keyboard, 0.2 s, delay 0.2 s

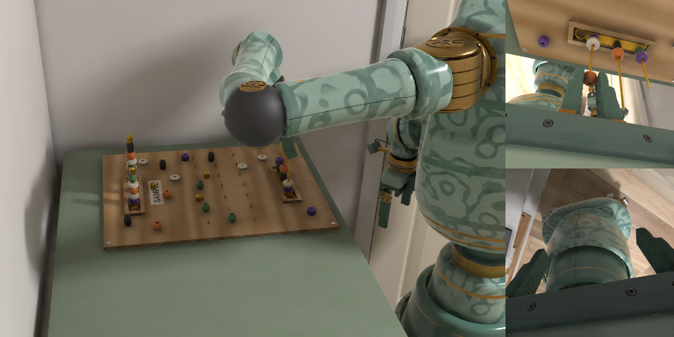R 360 868 1314, 0 100 0, 59 0 81, 110. L 93 634 1169, 34 94 7, -18 -1 98, 16. Base. Camera 1583, 2 50 86, 100 -3 0

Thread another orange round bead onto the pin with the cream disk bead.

L> f10 x16
